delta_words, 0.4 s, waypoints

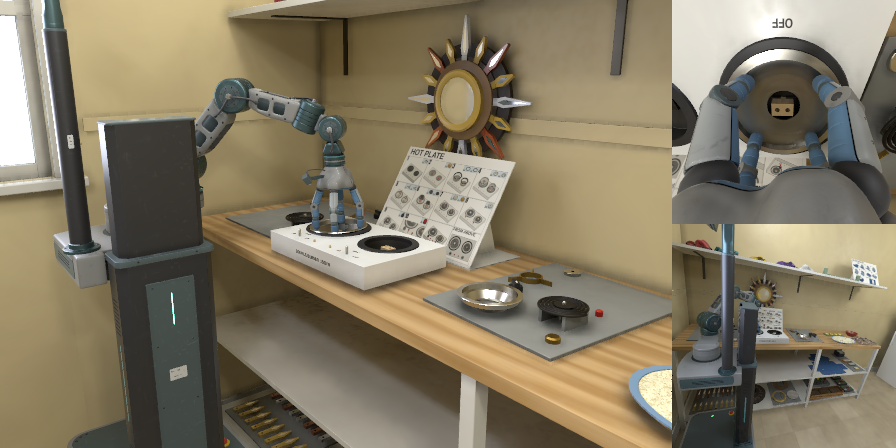R 0 419 1659, 4 100 -1, 14 0 99, 107, tips 0 -64 165, 63 0 166, 0 62 166, -63 0 166. Base. Camera 505, 0 25 97, 100 2 0

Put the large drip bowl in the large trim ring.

R down 8 near 1 tipright 1 open 9t500503493i503500491m500504492r496500492 B500500500
